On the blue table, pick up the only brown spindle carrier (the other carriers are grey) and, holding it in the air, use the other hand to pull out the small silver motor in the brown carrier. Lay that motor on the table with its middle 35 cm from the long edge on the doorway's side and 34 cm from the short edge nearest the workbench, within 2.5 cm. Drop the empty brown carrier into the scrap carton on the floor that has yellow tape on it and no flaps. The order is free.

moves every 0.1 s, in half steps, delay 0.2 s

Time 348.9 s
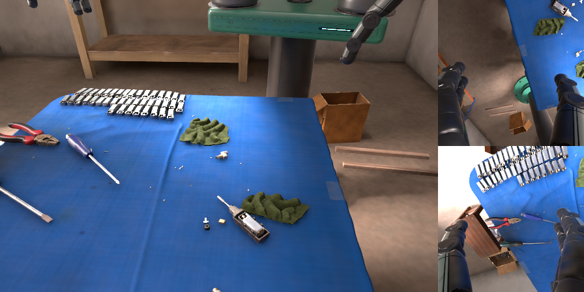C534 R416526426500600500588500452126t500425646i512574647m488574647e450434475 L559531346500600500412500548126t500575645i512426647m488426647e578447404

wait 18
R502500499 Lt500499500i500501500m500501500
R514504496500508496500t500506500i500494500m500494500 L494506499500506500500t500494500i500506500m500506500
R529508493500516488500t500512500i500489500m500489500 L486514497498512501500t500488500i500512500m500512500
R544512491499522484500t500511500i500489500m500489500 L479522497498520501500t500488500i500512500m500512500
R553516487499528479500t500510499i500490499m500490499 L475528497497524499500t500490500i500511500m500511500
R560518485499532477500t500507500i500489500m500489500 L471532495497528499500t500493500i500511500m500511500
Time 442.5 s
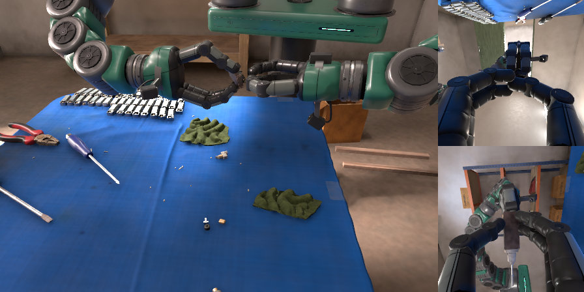C534 R504547374596498473502600500014t500483645i512513645m488516646e444507440 L510548375407510535464491407000t500503627i512497628m488496628e596496389

L528500489t500516502i500486502m500486502
L546500482t500518503i500483502m500486502
R501502502499500506500 L567500475m500487502
R504506502500502514500 L585500466i500493501
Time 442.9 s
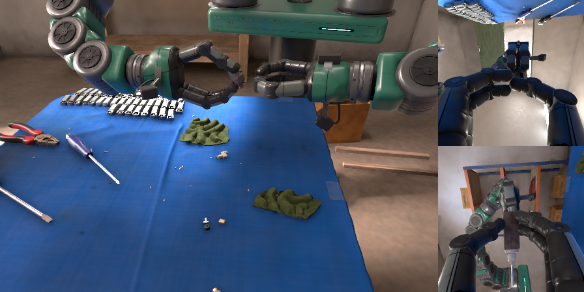C534 R504547374596498473502600500014t500483645i512513645m488516646e444507440 L516548373407510535464491407010t500514629i512488629m488487629e601497388

R508510505500504522500 L593502464t500502500
R512514507500504529500 L591500465
R513518509499506536500m500475488 L577500472
R513514509499504539500 L561498477
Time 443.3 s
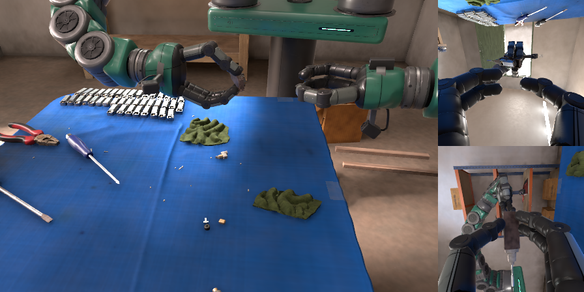C534 R505550375595511471488599499014t500483645i512514645m488516646e447498440 L534548366407510535464492407023t500521629i512481630m488480630e614499386

R513516509499506539500 L536498486491502504500e530506490
R512514507497506540500 L516502495478502510500e516502492
R514516507500504540500 L502502499468504513500e505500497
R513518509500504540500 L498500501464504514500
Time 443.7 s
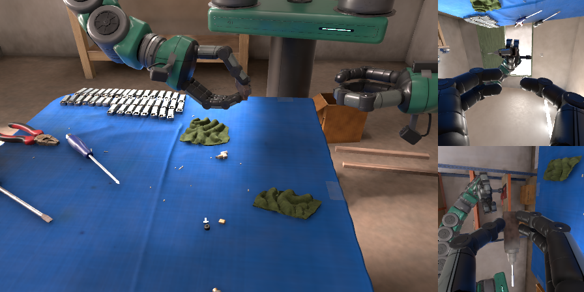C534 R507553376589532467465594498014t500483645i512514645m488516646e453486442 L543548363407510535463487408023t500521629i512481630m488480630e620501385

R514518507500506540500 L502500499464504514500
R515518509499506539500 L500502500464504514500
R514514507499506539500 L500502500464504514500
R515518509500506540500 L500500500464502514500
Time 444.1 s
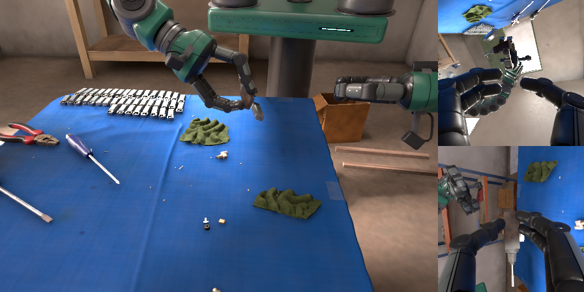C534 R510558378573557463438579499015t500483645i512514645m488516646e468470444 L543548363407510536464457417023t500521629i512481630m488480630e620501384

R516516506500506540500 L498500501465502513500
R518518505499506539500 L498500501465504513500
R517520508499506539500 L500500500464504514500e502498496
R517518508500506540500 L500500500464504514500e507498496
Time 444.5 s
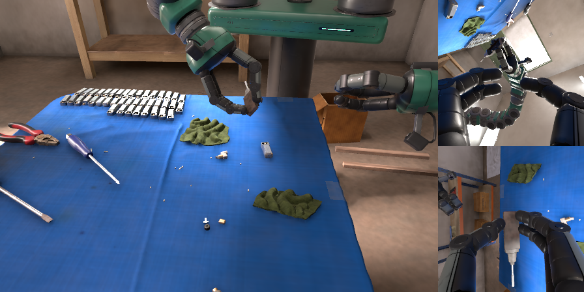C534 R512562379554574459420559502015t500483645i512514646m488516646e485461446 L543548363407510535467434432023t500521629i512481630m488480630e620501385

R518518505500506540500 L500500500464504514500
R517520508499506539500 L500500500465504513500
R517520508499506539500 L500500500465504513500
R518518505500506540500 L500500500464504514500
